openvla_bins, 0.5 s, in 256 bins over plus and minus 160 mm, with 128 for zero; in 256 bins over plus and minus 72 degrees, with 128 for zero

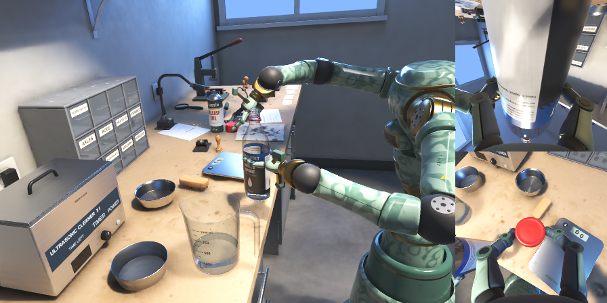R 13 -74 949, -63 76 15, -25 -38 89, 29, tips 0 -21 96, 0 19 96. L 73 10 854, -60 -28 75, -80 30 -52, 55, tips 0 33 96, 0 -33 97. Camera 519, -7 -91 -41

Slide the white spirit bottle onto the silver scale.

157 50 106 128 128 128 43 128 128 128 128 128 128 160 97 195 129 139 133 123 128 128 128 128 128 128
